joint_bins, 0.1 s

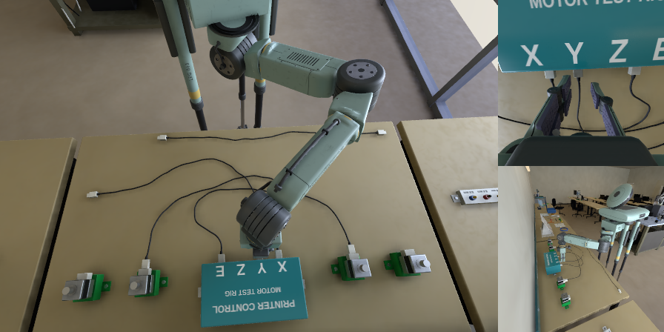R joints -40 104 87 100 -102 -88 -43, 735 -104 73, 6 -1 -100, -31 -95 -1, 34. Torso joints 618. Base. Camera 791 -156 711, -39 15 -91, 32 95 1

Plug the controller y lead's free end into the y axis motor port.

127 131 125 142 130 135 126 93 128 128 128 128
